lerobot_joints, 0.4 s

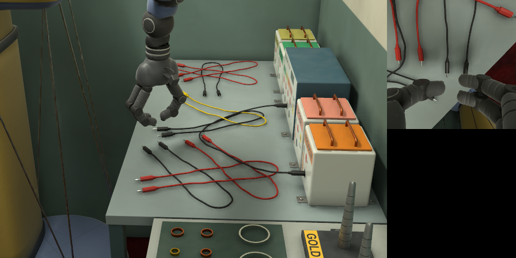R joints 93 67 -128 130 -60 -18 -68, 449 -380 78, -4 5 -100, -82 -57 1, 19, tips 0 -22 158, 15 20 160, -15 20 160. Torso joints 888. Base. Camera 604 -1704 682, -4 90 -43, 100 5 0
{"j1.pos": 92.6, "j2.pos": 66.8, "j3.pos": -128.2, "j4.pos": 129.9, "j5.pos": -59.6, "j6.pos": -18.0, "j7.pos": -67.7, "grip.pos": 13, "thumb_x.pos": 0.0, "thumb_y.pos": -21.6, "thumb_z.pos": 158.4, "index_x.pos": 15.2, "index_y.pos": 20.4, "index_z.pos": 159.8, "middle_x.pos": -15.2, "middle_y.pos": 20.4, "middle_z.pos": 160.0, "t1.pos": 888.5, "forward.pos": 0.0, "left.pos": 0.0, "turn_left.pos": 0.0}

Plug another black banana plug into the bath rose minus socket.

{"j1.pos": 89.1, "j2.pos": 64.5, "j3.pos": -127.1, "j4.pos": 129.6, "j5.pos": -58.0, "j6.pos": -20.0, "j7.pos": -68.2, "grip.pos": 13, "thumb_x.pos": 0.0, "thumb_y.pos": -22.0, "thumb_z.pos": 158.3, "index_x.pos": 15.2, "index_y.pos": 20.1, "index_z.pos": 159.7, "middle_x.pos": -15.2, "middle_y.pos": 20.3, "middle_z.pos": 160.1, "t1.pos": 887.8, "forward.pos": 0.0, "left.pos": 0.0, "turn_left.pos": 0.0}
